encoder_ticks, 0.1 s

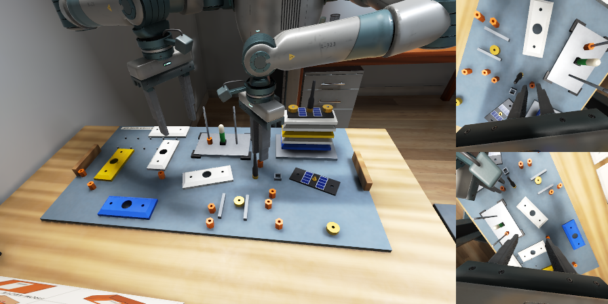R joints 93 46 -88 108 94 -93 10, 579 -243 1033, -1 1 -100, 79 -61 -1, 73. L joints 87 11 -96 97 86 -83 31, 557 -40 923, 0 0 -100, -82 -58 0, 24. Torso joints 737. Base. Camera 1049 -15 1344, -75 -17 -64, -15 98 -9
3111,2573,1046,3281,3117,987,2163,73,3036,2178,952,3153,3023,1099,2404,24,737,0,0,2048

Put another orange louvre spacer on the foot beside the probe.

3080,2564,1023,3159,3074,1026,1907,73,3037,2179,953,3154,3025,1098,2403,24,735,0,0,2048
